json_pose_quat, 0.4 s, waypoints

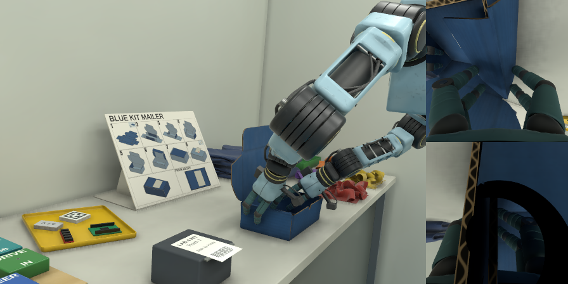R 425 -59 35, 74 11 -66, -15 99 -1, 4, tips 19 -15 130, 19 4 130, -19 4 130, -19 -16 130. L 393 138 60, 47 -34 -81, 5 93 -35, 53, tips 19 32 131, 19 -37 130, -19 -29 131, -19 32 131. Base. Camera -199 1068 392, 63 -76 -15, -76 -64 6
{"right": {"position": [0.425, -0.059, 0.035], "rotation": [0.410, -0.071, 0.909, 0.029], "gripper": 0.004, "thumb": [0.019, -0.015, 0.130], "index": [0.019, 0.004, 0.130], "middle": [-0.019, 0.004, 0.130], "ring": [-0.019, -0.016, 0.130]}, "left": {"position": [0.393, 0.138, 0.060], "rotation": [0.246, -0.018, 0.952, -0.181], "gripper": 0.053, "thumb": [0.019, 0.032, 0.131], "index": [0.019, -0.037, 0.130], "middle": [-0.019, -0.029, 0.131], "ring": [-0.019, 0.032, 0.131]}, "base": [0.000, 0.000, 0.000]}

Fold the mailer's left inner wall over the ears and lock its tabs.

{"right": {"position": [0.425, -0.060, 0.029], "rotation": [0.420, -0.070, 0.904, 0.031], "gripper": 0.000, "thumb": [0.019, -0.001, 0.123], "index": [0.019, -0.016, 0.117], "middle": [-0.019, -0.017, 0.116], "ring": [-0.019, 0.007, 0.119]}, "left": {"position": [0.394, 0.140, 0.046], "rotation": [0.328, -0.029, 0.939, -0.097], "thumb": [0.019, 0.033, 0.131], "index": [0.019, -0.036, 0.131], "middle": [-0.019, -0.020, 0.131]}}
